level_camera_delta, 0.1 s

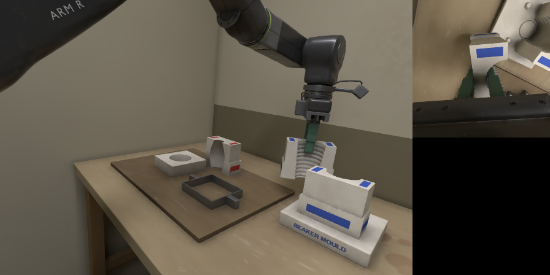R 269 145 568, 0 100 0, -28 0 -96, 21. Base. Camera 289, 2 24 97, 100 -7 0

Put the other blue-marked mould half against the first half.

R529500482500519500480 B500500500
